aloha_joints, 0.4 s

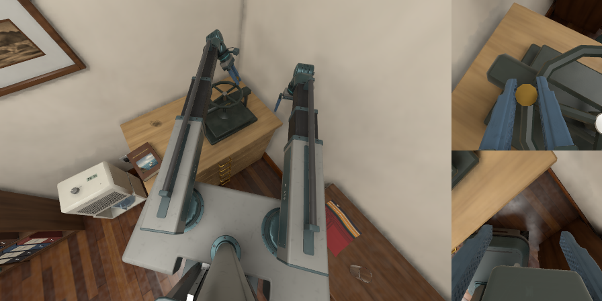R joints 1 103 108 0 -90 -1, 663 -178 928, 0 0 -100, 0 -100 0, 80. L joints 5 174 190 34 -98 77, 790 107 970, -10 -56 -82, -98 17 0, 22. Torso joints 678. Camera 24 14 1608, 43 10 -90, 21 -98 0
[0.092, 0.174, 0.190, 0.590, -1.718, 1.348, 0.27, 0.012, 0.103, 0.108, 0.000, -1.571, -0.012, 1.00, 0.678]

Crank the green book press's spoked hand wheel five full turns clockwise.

[0.074, 0.165, 0.182, 0.600, -1.711, 1.361, 0.75, 0.012, 0.103, 0.108, 0.000, -1.571, -0.012, 1.00, 0.678]
